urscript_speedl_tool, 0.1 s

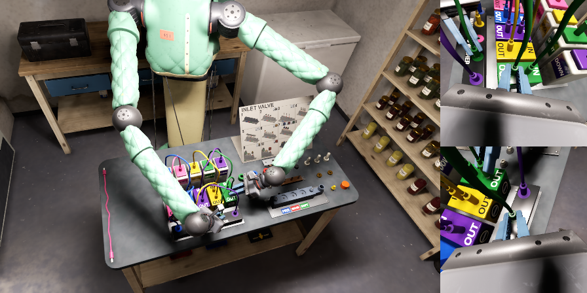R 91 1149 585, 48 70 53, 74 0 -67, 13. L 140 1118 691, -82 58 -5, -5 1 100, 13. Base. Camera 1210, 6 76 65, 100 -8 0

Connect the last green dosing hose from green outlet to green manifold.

speedl(in_tool([-0.021, -0.001, 0.020, 0.00, 0.00, 0.00]), a=5) # right
rq_move(255) # right
speedl(in_tool([-0.020, 0.000, 0.015, -0.01, 0.00, 0.03]), a=5) # left
rq_move(255) # left
set_base([0.000, 0.000, 0.00])
